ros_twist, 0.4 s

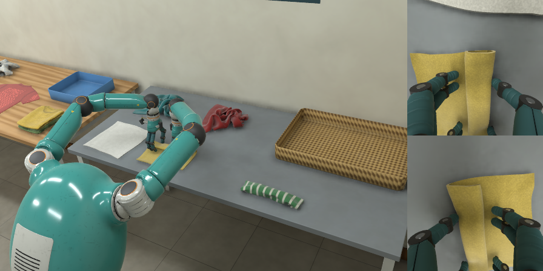R 603 -71 24, -5 1 -100, -100 1 5, 58, tips 0 -38 145, 12 37 147, -12 37 147. L 597 60 25, -5 0 -100, 100 -1 -5, 58, tips 0 38 145, 12 -37 147, -12 -37 147. Base. Camera -638 -1022 1153, 69 45 -56, 49 -87 -10

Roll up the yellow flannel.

right_twist: {linear: {x: 0.000, y: 0.000, z: -0.009}, angular: {x: 0.00, y: -0.01, z: 0.00}}
right_gripper: {position: 0.058}
right_thumb: {thumb_x: 0.000, thumb_y: 0.003, thumb_z: 0.000}
right_index: {index_x: 0.000, index_y: -0.003, index_z: 0.000}
right_middle: {middle_x: 0.000, middle_y: 0.000, middle_z: 0.000}
left_twist: {linear: {x: -0.001, y: -0.001, z: -0.008}, angular: {x: 0.00, y: -0.01, z: 0.00}}
left_gripper: {position: 0.058}
left_thumb: {thumb_x: 0.000, thumb_y: 0.000, thumb_z: 0.000}
left_index: {index_x: 0.000, index_y: 0.003, index_z: 0.000}
left_middle: {middle_x: 0.000, middle_y: 0.003, middle_z: 0.000}
cmd_vel: {linear: {x: 0.000, y: 0.000}, angular: {z: 0.000}}
